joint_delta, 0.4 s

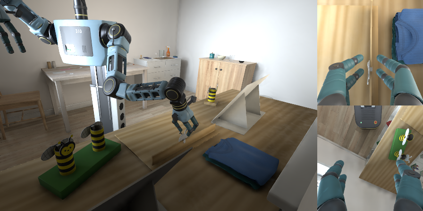R joints 130 1 -114 68 -45 88 147, 474 29 425, 0 0 -100, 0 100 0, 112, tips 19 -66 131, 19 66 131, -19 66 131, -19 -66 131. L joints 33 7 74 91 -54 -95 155, 212 637 100, -36 21 -91, 51 86 0, 28, tips 19 22 131, 19 -22 131, -19 -22 131, -19 23 131. Torso joints 741. Base. Camera 862 721 478, -87 -30 -39, -33 94 3

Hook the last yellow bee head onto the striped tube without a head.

L489498516450511545535490t500496500i500504500m500504500r500495500 B500500500
